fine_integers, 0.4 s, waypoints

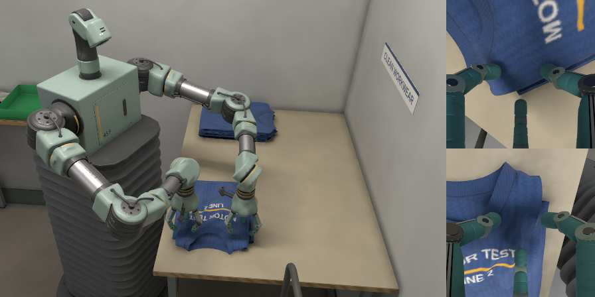R 382 -12 854, -1 0 -100, -100 7 1, 56, tips 0 -36 147, 31 18 147, -31 18 147. L 556 77 854, 0 0 -100, -43 90 0, 56, tips 0 36 147, 31 -18 146, -31 -18 147. Base. Camera 974 -894 1936, -38 72 -58, 87 49 4
38206,-1219,85365,21358,-22993,-148,5568,0,-3571,14700,3092,1803,14690,-3118,1805,14655,55630,7665,85371,6908,-30630,4,5571,0,3607,14682,3096,-1790,14648,-3100,-1776,14656,0,0,0

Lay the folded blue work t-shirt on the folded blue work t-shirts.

38201,-1187,83378,21371,-23005,-142,5571,0,-3581,14698,3101,1812,14684,-3133,1803,14649,55669,7706,83388,6904,-30641,2,5570,0,3618,14680,3096,-1795,14639,-3127,-1764,14647,-1,2,0
